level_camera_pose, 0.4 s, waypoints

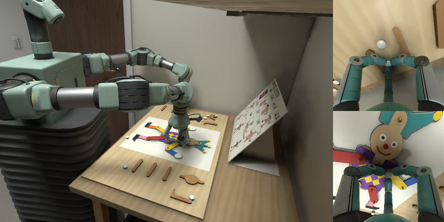R 71 526 770, 0 100 0, -36 0 -93, 20, tips 0 -18 132, 15 9 132, -16 9 131. L 112 534 1120, 1 100 0, -94 0 35, 10, tips 0 13 132, 11 -6 132, -11 -6 132. Base. Camera 547, 2 44 90, 100 -4 0
R518632443500600500464500407020t500500500i500500500m500500500 L528633530501600500406500535010t500500500i500500500m500500500 B500500500

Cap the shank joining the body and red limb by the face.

R512625443500600500461500408026t500497501i503502501m498501501 L528631529500600500406500535000t500484487i479512479m521512480
